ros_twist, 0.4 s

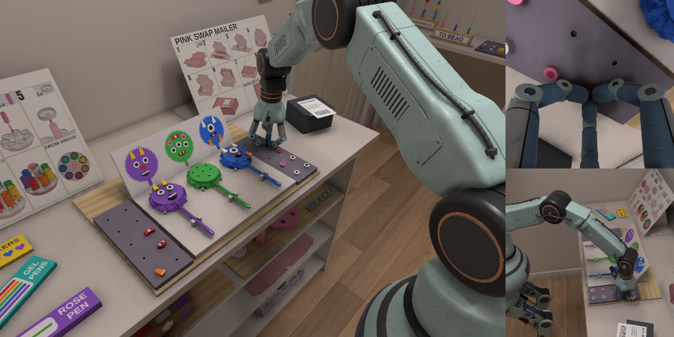R 512 -334 25, 0 1 -100, 100 -4 0, 6, tips 0 -11 132, 10 6 132, -10 5 132. Base. Camera 60 393 606, 44 -65 -62, -80 -59 4

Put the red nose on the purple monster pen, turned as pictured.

twist: {linear: {x: 0.001, y: 0.006, z: 0.068}, angular: {x: -0.02, y: 0.01, z: 0.07}}
gripper: {position: 0.000}
thumb: {thumb_x: 0.000, thumb_y: 0.002, thumb_z: -0.001}
index: {index_x: -0.004, index_y: -0.004, index_z: -0.003}
middle: {middle_x: 0.006, middle_y: -0.002, middle_z: -0.003}
cmd_vel: {linear: {x: 0.000, y: 0.000}, angular: {z: 0.000}}
